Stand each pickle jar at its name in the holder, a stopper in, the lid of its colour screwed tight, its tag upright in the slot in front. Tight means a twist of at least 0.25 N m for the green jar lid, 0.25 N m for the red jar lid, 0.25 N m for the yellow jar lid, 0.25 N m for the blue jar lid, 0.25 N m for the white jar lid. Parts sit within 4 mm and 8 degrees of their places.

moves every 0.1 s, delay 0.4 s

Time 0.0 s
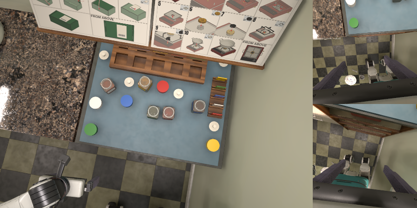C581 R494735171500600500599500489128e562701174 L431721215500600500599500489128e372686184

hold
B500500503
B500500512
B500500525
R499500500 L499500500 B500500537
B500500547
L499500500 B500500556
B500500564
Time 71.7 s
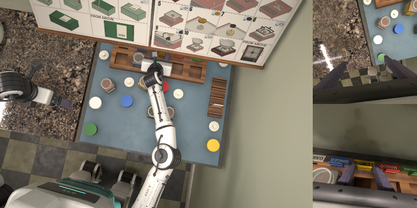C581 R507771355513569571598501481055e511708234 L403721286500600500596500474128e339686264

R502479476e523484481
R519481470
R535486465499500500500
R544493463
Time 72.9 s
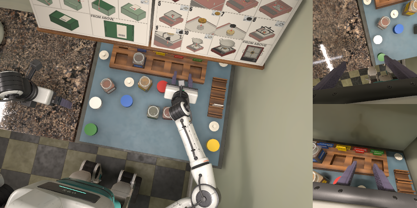C581 R537759319514569571598500481055e546698196 L403721286500600500596500474128e339687264

R541507460
R537506463500500500500
R531506468
R522504478
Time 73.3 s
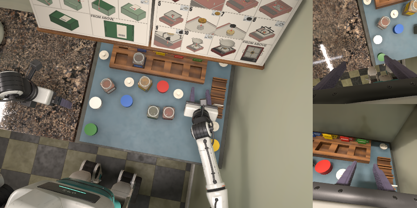C581 R556762301513570571598500482055e554705176 L403721286500600500596500474128e339687264

R514503487
R507502494
hold
R500500500500500500500
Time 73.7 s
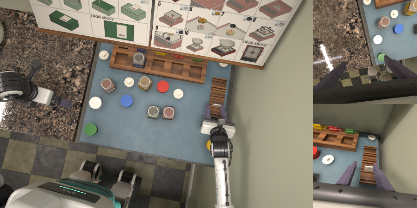C581 R572764285513569571598500482055e555711162 L403721286500600500596500474128e339687264

hold
R500500501
R500503503
R501506507
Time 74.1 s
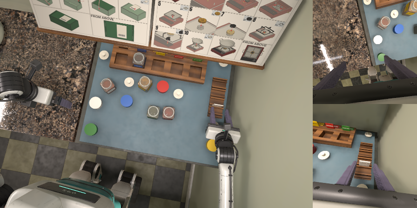C581 R574765283513570571598500482055e555712161 L403721286500600500596500474128e339687264

R502510510
R502513513
R503514514
R502513514
R501509509500499499500
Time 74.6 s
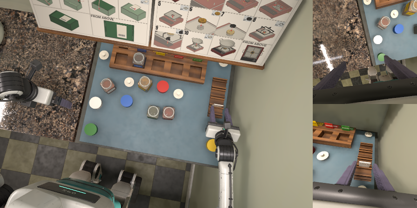C581 R574767286512570571598500482055e556711164 L403721286500600500596500474128e339686264

R501504504
R501501501
hold
hold
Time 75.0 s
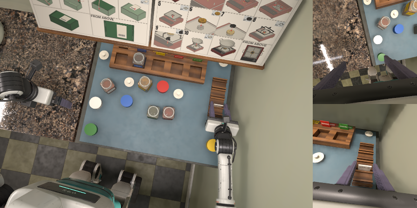C581 R575773291512570571599500483055e555711171 L403721286500600500596500474128e339686264

R500500500500500500460
R500500500500500500460
R500500500500500500460
hold
R500500500500500500490
R500500500500500500490
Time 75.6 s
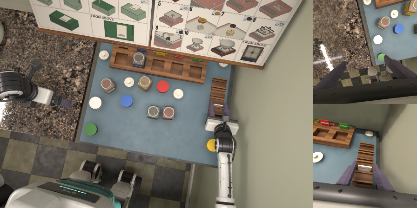C581 R575773292512570571599500483045e555711171 L403721286500600500596500474128e339686264

R500500500500500500490
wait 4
R500497500
R500493500
R500486500
R497481502500501500500
R485477511500502500500
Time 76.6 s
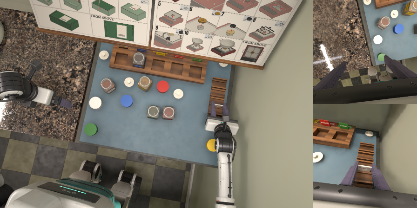C581 R575772292512570571599500483043e555711171 L403721286500600500596500474128e339686264

R472475521500504500500
R464479524499505500500e495483523
R461484524500505500500e493482526
R458489523500505500500e491483528
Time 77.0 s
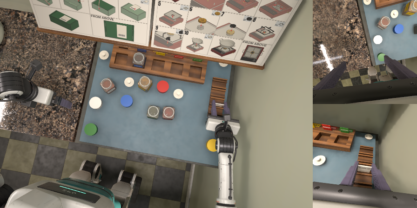C581 R571763295514569571598500481043e555709172 L403721286500600500596500474128e339686264

R457492521500506500500e490487528
R462495516500505500500e490489525
R468498511500504501500e491491520
R478499506500503501500
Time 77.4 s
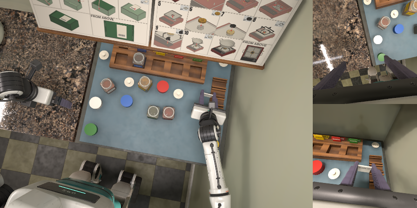C581 R556757304519570569597499474043e552701183 L403722286500600500597500474128e339686264

R487500503500502500500
R493501501
hold
hold
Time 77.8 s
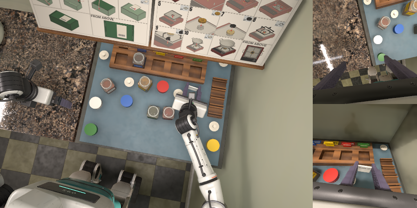C581 R542756309524570568595500467043e548697193 L403721286500600500596500474128e339686264

hold
B500500505
B500500518
B500500536
R498499501 L498500500 B500500551
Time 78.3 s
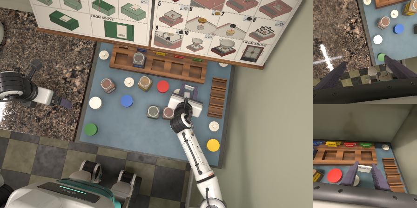C581 R540756310524570568594500467043e548697193 L403721286500600500597500474128e339686264

B500500558
B500500556
R500500500 B500500546
B500500530
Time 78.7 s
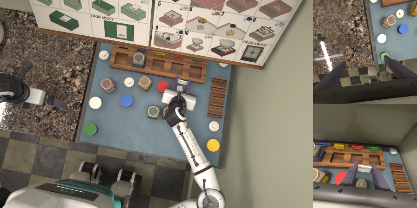C581 R526756321517570570597500477043e545697206 L392721284500600500599500483128e330686256

R501500500 B500500512
R503500499 L502500501
hold
hold
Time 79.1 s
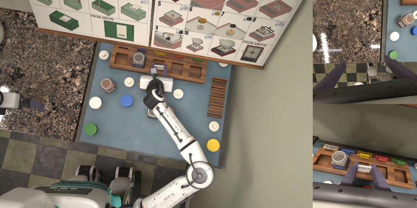C581 R502756335508570571600499490043e538697224 L375721280500600500600500497128e318686243

R499500500
R499500500500501500500
hold
hold
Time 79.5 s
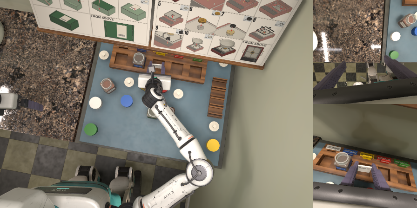C581 R503756335507570571600500491043e538697224 L376721280500600500600500498128e319686243

R500499500
R499495499
R495489498
R484484495
R471481492500501500500
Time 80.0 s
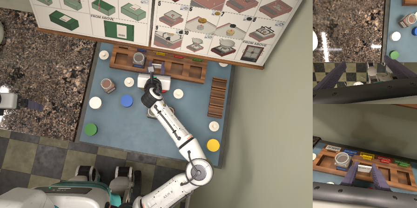C581 R503756335508570571599500490043e538697224 L376721280500600500600500498128e319686243

R458484493500502500500e482485515
R449490496499502500500e473483522
R447497505499502500500e465487529
R449502515500502500500e459493533
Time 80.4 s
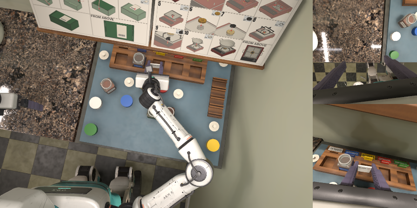C581 R496749333508570571599500489043e536694225 L376721280500600500600500498128e319686243

R456508527500502500500e456500533
R465513538500502500500e455509532
R477517546e457516529
R487520549501501500500
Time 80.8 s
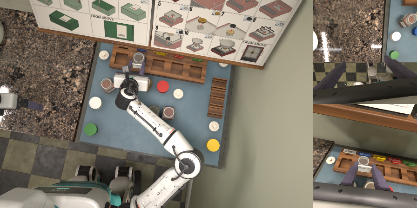C581 R476747334510570570599499486043e521689237 L375721280500600500600500498128e319686243

R496523543
R501523534
R504519521
R503514509
